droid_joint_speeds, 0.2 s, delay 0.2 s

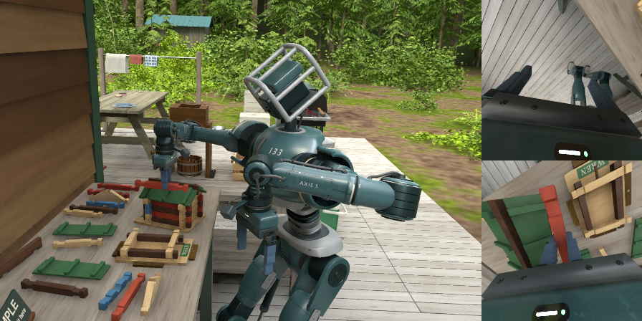R joints 83 67 -68 123 -83 105 -83, 361 -277 198, -1 0 -100, 65 76 -1, 18. L joints 142 76 -127 117 106 -97 38, 362 358 238, 0 0 -100, 0 -100 0, 110. Torso joints 384. Base. Camera 810 1085 722, -46 -84 -29, -88 47 4

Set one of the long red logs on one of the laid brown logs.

[-0.36, -0.47, -0.30, -0.29, -0.59, -0.33, -0.12, 1.00, 0.00, 0.00, 0.00, 0.00, 0.00, 0.00, 0.00, 0.00, 0.000, 0.000, 0.000, 0.00]
